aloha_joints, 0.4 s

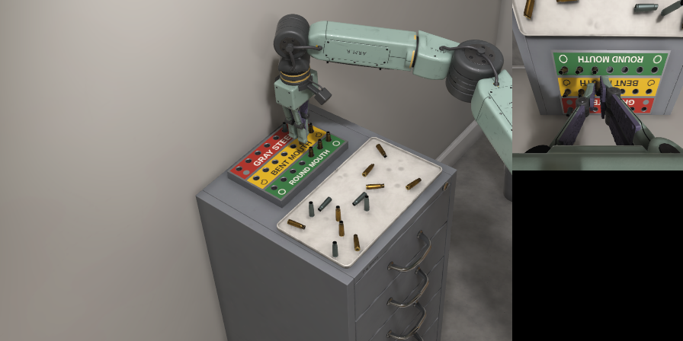R joints 39 99 -83 72 -83 100 -146, 834 -28 869, -2 1 -100, 0 100 1, 7. Torso joints 577. Base. Camera -59 950 1998, 54 -50 -68, -74 -66 -10
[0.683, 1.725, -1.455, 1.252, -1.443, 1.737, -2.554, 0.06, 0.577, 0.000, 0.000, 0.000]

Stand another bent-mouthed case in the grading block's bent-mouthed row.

[0.613, 1.696, -1.494, 1.111, -1.490, 1.696, -2.634, 0.04, 0.577, 0.000, 0.000, 0.000]
